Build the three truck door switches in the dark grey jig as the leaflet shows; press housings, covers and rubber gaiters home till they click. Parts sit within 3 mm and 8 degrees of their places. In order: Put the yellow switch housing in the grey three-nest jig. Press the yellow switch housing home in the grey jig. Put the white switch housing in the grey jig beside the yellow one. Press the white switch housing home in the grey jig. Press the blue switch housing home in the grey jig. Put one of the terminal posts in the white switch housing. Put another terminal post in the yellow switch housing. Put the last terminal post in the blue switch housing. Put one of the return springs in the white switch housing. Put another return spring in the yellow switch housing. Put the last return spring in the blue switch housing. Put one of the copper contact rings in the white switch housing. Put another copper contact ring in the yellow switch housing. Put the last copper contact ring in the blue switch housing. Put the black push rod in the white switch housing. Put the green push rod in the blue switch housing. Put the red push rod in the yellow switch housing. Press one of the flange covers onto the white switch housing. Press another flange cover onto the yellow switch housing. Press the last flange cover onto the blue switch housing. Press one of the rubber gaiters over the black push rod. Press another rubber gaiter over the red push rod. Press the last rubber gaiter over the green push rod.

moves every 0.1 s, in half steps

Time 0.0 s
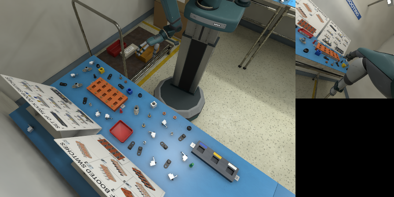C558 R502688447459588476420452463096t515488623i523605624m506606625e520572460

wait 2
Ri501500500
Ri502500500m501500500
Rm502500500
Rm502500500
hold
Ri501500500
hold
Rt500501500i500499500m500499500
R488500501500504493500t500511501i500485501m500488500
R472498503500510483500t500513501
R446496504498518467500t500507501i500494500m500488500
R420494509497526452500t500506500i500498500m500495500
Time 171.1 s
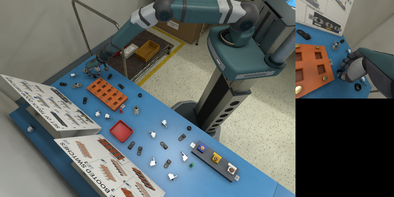C558 R421712425493600500400493504019t515530624i524563625m506564625e520604425

Rt500503500i500495500m500496500
Rt500503500m500496500
Rt500503500i500495500m500496500
Rt500503500i500495500m500495500
Rt500503500i500495500m500496500
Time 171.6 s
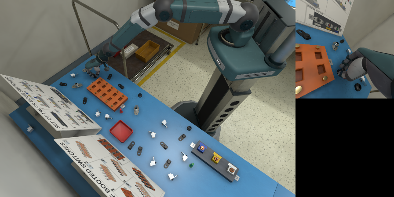C558 R421712425493600500400493504008t515534624i524557625m506558625e520604425

Rt500503500i500495500m500495500
Rt499500500i500499500m500500499
Rt500502499i500500499m500500499
Rt500505499i500499499m500498499
R500490500
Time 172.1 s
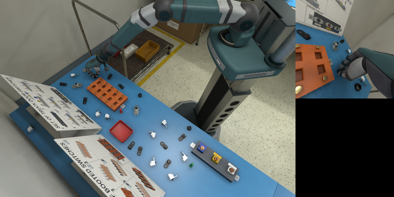C558 R421712425493600500400493504005t515535624i524554625m506556625e520604425

R500472500t500503500i500498500
R502454499t500503499
R503446498m500497499
R519448486500498500500
R547456463500494500500
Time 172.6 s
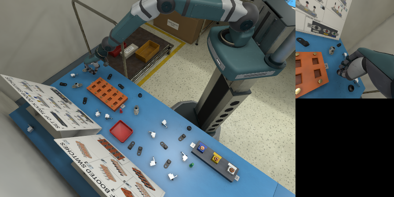C558 R422701424493600500400493504004t516536624i524553626m507556625e522593424

R575468440500490500500
R593480427500488500500
R602490419500486497500
R605494416500484497500
R604496415499484498500
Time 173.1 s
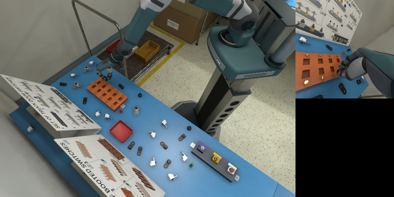C558 R446695406492600500401492492004t516536624i524553625m507556625e528572416

R605498413499482498500
R605498413499482498500
R605498413499480498500
R605498413499478498500
R605498413499476498500
